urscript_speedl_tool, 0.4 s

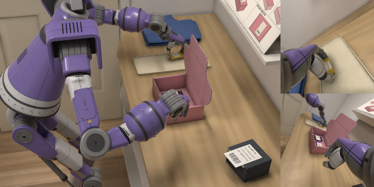R 140 1141 1328, 6 99 16, 34 -17 93, 15, tips 15 32 125, 21 62 125, 4 62 125, -13 63 122. L 180 1247 1913, 0 100 0, -94 0 -34, 61, tips 16 -10 125, 21 -86 125, 4 -86 125, -13 -85 122. Base. Camera 2023, 0 61 79, 100 0 0

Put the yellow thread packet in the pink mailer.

speedl(in_tool([0.000, 0.000, 0.000, 0.00, 0.00, 0.00]), a=5) # right
rq_move(215) # right
set_thumb([0.000, 0.000, 0.000]) # right
set_index([0.000, 0.000, 0.000]) # right
set_middle([0.000, 0.000, 0.000]) # right
set_ring([0.000, 0.000, 0.000]) # right
speedl(in_tool([-0.001, -0.001, -0.058, 0.00, 0.00, 0.00]), a=5) # left
rq_move(134) # left
set_thumb([0.000, 0.000, 0.000]) # left
set_index([0.000, 0.000, 0.000]) # left
set_middle([0.000, 0.000, 0.000]) # left
set_ring([0.000, 0.000, 0.000]) # left
set_base([0.000, 0.000, 0.000])
